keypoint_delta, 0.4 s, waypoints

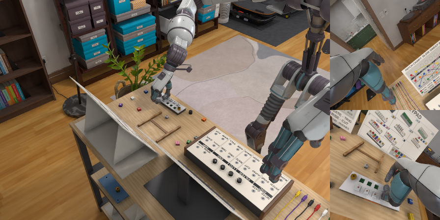R -27 910 1112, 0 100 -1, -79 0 -62, 3, tips 23 42 130, 26 76 135, 8 54 93. L 265 452 371, 0 100 0, 86 0 51, 119, tips 22 14 152, 30 -130 154, 6 -130 154. Base. Camera 936, -1 66 75, 100 1 0

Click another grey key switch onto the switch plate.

R499513500504500503497501498t503498505i500500500m500501500 L497501499501500501501500501 B500500500
